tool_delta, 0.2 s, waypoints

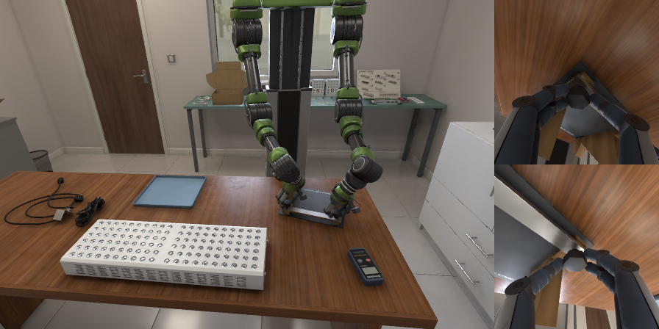R 146 647 924, -15 95 27, -88 0 -48, 29, tips 0 -27 146, 12 19 147, -12 19 147. L 333 650 849, 5 94 34, -94 16 -29, 30, tips 0 28 146, 12 -19 147, -12 -18 147. Base. Camera 704, -1 45 89, 100 3 0

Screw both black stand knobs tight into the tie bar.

R499500500522500566497t500502499i500499499m500495500 L499502499522512569497t500500500i500504500m500502499 B500500500
